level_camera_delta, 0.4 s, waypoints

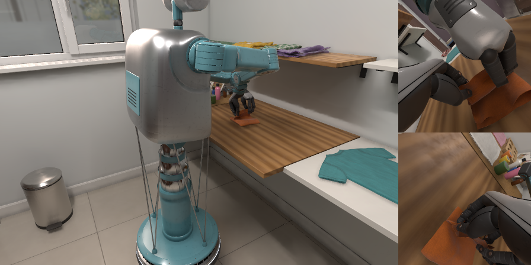R 207 496 1342, 23 95 -19, -39 27 88, 0, tips 15 43 123, 21 55 125, 4 51 124. L 278 496 1376, 13 96 -23, -48 27 84, 0, tips 17 -45 122, 22 -54 125, 4 -51 123. Base. Camera 1328, -1 41 91, 100 2 0

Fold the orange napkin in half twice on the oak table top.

R497513508500500500500t501515494i499489496m501496498 L496514509499500500500t503471483i497522489m501507496 B500500500
